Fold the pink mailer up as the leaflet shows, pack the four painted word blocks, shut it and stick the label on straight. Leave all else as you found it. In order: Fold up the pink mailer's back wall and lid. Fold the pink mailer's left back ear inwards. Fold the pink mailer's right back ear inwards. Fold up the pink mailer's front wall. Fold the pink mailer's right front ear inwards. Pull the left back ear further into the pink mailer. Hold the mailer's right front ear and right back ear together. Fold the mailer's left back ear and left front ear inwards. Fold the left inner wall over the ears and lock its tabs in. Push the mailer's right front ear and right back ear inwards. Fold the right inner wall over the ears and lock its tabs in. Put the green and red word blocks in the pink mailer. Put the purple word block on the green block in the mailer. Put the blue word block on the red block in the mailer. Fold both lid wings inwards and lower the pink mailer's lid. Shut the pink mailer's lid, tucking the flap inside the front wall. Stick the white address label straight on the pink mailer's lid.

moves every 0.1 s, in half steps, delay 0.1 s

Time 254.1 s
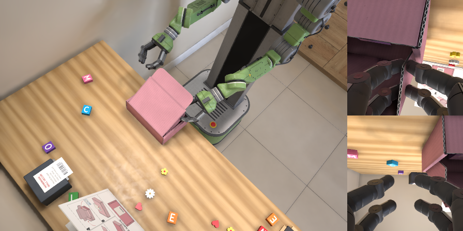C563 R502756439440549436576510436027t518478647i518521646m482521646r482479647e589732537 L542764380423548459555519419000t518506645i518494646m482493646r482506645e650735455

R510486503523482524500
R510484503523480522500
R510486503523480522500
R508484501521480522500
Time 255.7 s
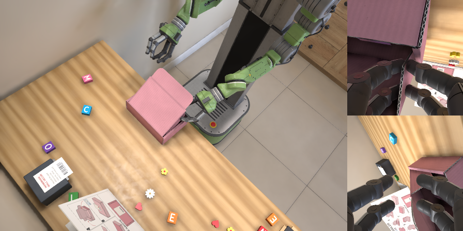C563 R510744440444552436558580514028t518478647i518522646m482522646r482478647e590730540 L542764380423548459555519419000t519507645i518494646m482493646r482506645e650735455

R516484498521482524500
R518486496521480522500
R527486487520482520500
R543486471518484518500
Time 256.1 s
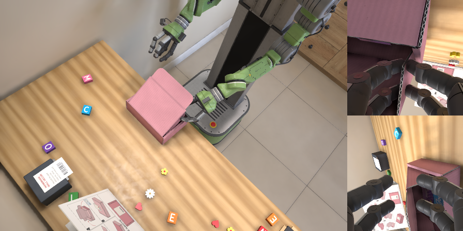C563 R514741438444553436542585533028t518478647i518522646m482522646r482478647e588729541 L542764380423548459555519419000t519507645i518494646m482493646r482506645e650735455

R557488453512488513500
R569494438
R574500427
R574502421500500500500
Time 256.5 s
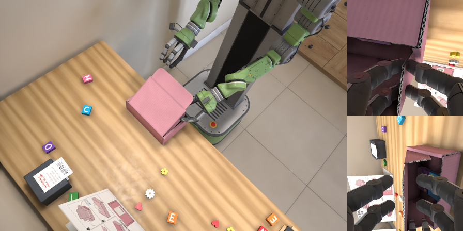C563 R529740425444552436537585537028t518478647i518522646m482522646r482478647e579731538 L542764380423548459555519419000t519507645i518494646m482493646r482506645e650735455

R573502419
R574502421
R558502439
R529500471
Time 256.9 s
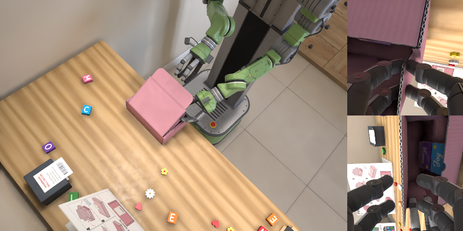C563 R541741411443552436537585537028t518478647i518522646m482522646r482478647e575732524 L541764380423548459555519419000t519507645i518494646m482493646r482506645e650735455

hold
hold
hold
hold
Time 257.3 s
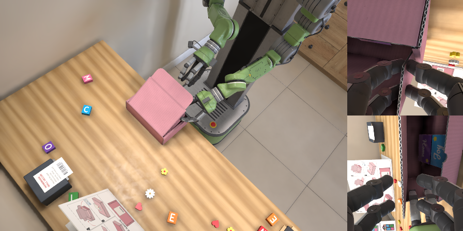C563 R541741410444553436537585537028t518478647i518522646m482522646r482478647e575732523 L542764380423548459555519419000t519507645i518494646m482493646r482506645e650735455

R484510486504500498500t500503500i500497500m500498500r500503500
R471518471507500493500t500503499i500496499m500496499r500504499
R470518469507500493500t500509497i500488496m500488496r500513496
R480512480504500496500t500501500i500499500m500499500r500502500 L500498500500502500500
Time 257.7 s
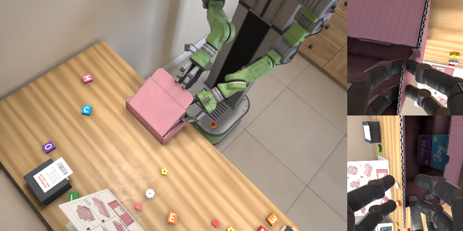C563 R536744405446557438540582541015t518484645i518515644m482515644r482486645e575732517 L542764380423548459555519419000t519507645i518494646m482493646r482506645e650735455

R489506491502500498500t500505499i500494499m500494499r500507498
Rt500497501i500505502m500504502r500495502
Rt500497501
Rt500500501i500501501m500501501r500499501
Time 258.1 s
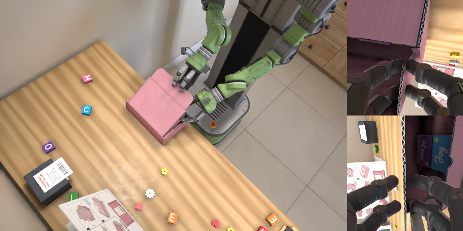C563 R535745404446558439541581541019t518483646i518517646m482517646r482484646e575732516 L542764380423548459555519418000t519507645i518494646m482493646r482506645e649735455

Rt500504501i500497501m500497501r500504501 Lt500481490i500534476m500537471r500474485
hold
Rt500505500i500495500m500496500r500505500
Rt500506500i500494500m500495500r500506500
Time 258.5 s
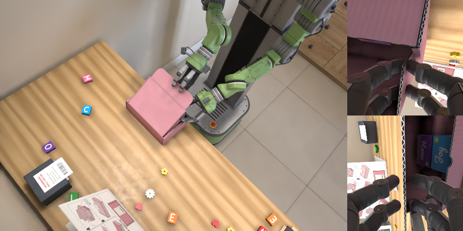C563 R535745404446558439541581541011t518487647i518514647m482514647r482487647e575732516 L541764380423548459555519418000t519507645i518494646m482493646r482506645e649735455

Rt500506500i500495500m500495500r500506500
Rt500505500i500495500m500495500r500506500
Rt500505500i500494500m500495500r500505500
Rt500500499i500497500m500495500r500501500
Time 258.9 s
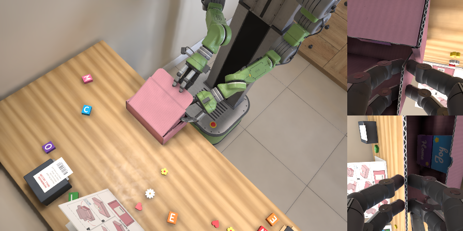C563 R536745404446558439541581541000t518492647i518508647m482508647r482492648e575732516 L541764380423548459555519418000t519507645i518494646m482493646r482506645e649735455

Rt500506497i500492496m500492497r500509496
Rt500515492i500479489m500480489r500522488
Rt500523487i500469480m500470480r500533478
Rt500524485i500467478m500468478r500535476
hold
Rt500523486
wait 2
Lt500490496i500519490m500521488r500486494
Lt500501500i500501500m500501500r500499500
Li500499500m500499500r500501500
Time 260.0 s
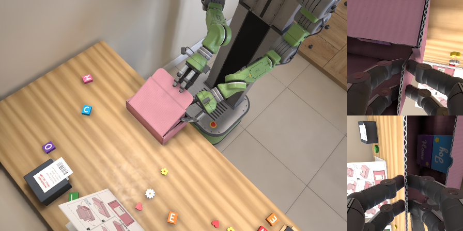C563 R535745404446558439541581541000t518495646i518507646m482507646r482494646e575732516 L542764380423548459555519418000t519507646i518494647m482493646r482506646e650735455

Lt500501500i500499500m500499500r500501500
Lt500501499i500499499m500499499r500502499
Lt500502500i500498499m500499499r500503500
Lt500508500i500491499m500493499r500509500
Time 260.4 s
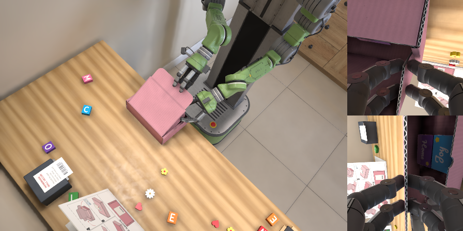C563 R535745404446558439541581541000t518495646i518507646m482507646r482494646e575732516 L542764380422548459555519418002t518510645i518492646m482490646r482509646e650735455

Lt500509501i500491500m500493500
Lt500509501r500505501
Lt500502501r500502501
L511492511t500499500i500502500m500502500r500499500
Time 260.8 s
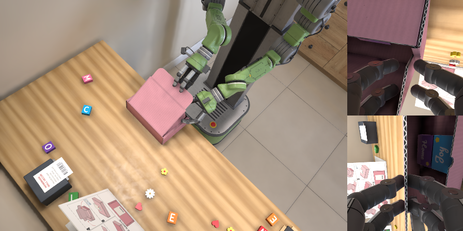C563 R535745404446558439541581541000t518495646i518507646m482507646r482494646e575732516 L541764380422548459554519418021t518520646i518483646m482483646r482516646e650735455

L527480523502500498500t500492498i500511497m500511497r500491497
L538472532502500496500t500499500i500501500m500501500r500499500
L540470534t500495498i500507497m500507497r500492497
L541476522496494496500t500501501i500495501m500495501r500504501
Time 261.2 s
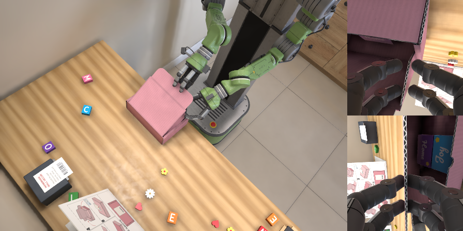C563 R535745404446558439541581541000t518495646i518507646m482507646r482494646e575732516 L547760385423550460555519419011t518516646i518488645m482488645r482512645e656733460

L542484497493484493500
L549490470488478487500i500495502
L562496447488474485500r500503501
L545498437497480488500m500499501
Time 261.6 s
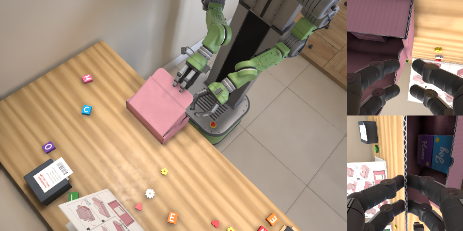C563 R536745404446558439541581541000t518495646i518507646m482507646r482494646e575732516 L557757382432552449565510424015t519516646i518485646m482485646r482515646e659731463

L503500441515496490500
L470500447529510493500
L456498451534516494500
L456498453534516494500
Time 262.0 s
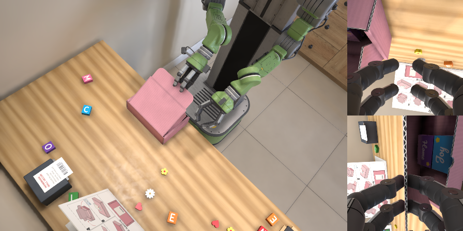C563 R536745404446558439541581541000t518495646i518507646m482507646r482494646e575732516 L556758369435564458565517426015t519516646i518484646m482484647r482516646e646732453

L456498453536516494500
L459498454536516494500
L459498454536516494500
L458500452534516494500
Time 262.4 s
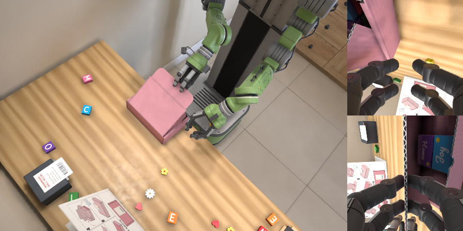C563 R536745404446558439541581541000t518495646i518507646m482507646r482494646e575732516 L546759360435574483557534425015t519516646i518484646m482484647r482516646e631726432

L458498452534516496500
L456500453534516496500
Rt500522487 L452502453534516494500
L445514456530514495500
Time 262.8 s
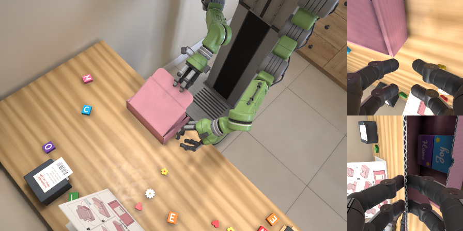C563 R536745404446558439541581541000t518495646i518507646m482507646r482494646e575732516 L538759351436576507551549429015t519516646i518484646m482484647r482516646e618715409

L431534463520508498500
Re500498498 L424550483508504499500e432452437
Re500496498 L420554507e438470467
L426552537
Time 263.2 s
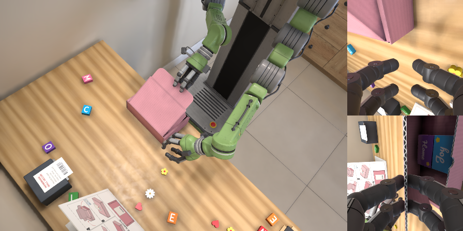C563 R536745404446558439541581541000t518495646i518507646m482507646r482494646e575731516 L524767345438576521547557433015t519516646i518484646m482484647r482516646e604703394

Re499508494 L437544566e475504511
Re499506494 L457534567e485532542
L481518542e497530530
Le499516510
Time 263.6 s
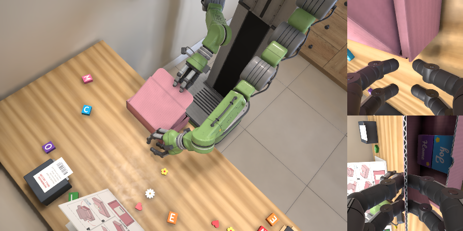C563 R536745404446558439541581541000t518495646i518507646m482507646r482494646e575732516 L512776357439576520547556432015t519516646i518484646m482484647r482516646e600707400

hold
hold
L500498502500500500500
hold
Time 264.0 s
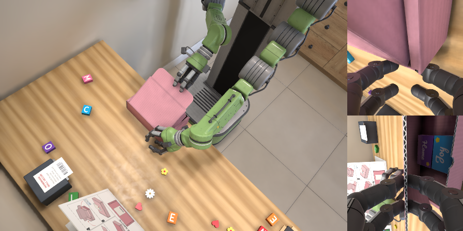C563 R536745404446558439541581541000t518495646i518507646m482507646r482494646e575732516 L512776357438576520547556432015t519516646i518484646m482484647r482516646e600707400

R507512507491500509500
R512526513482502518500
R516534516478502523500
R514532515476500523500
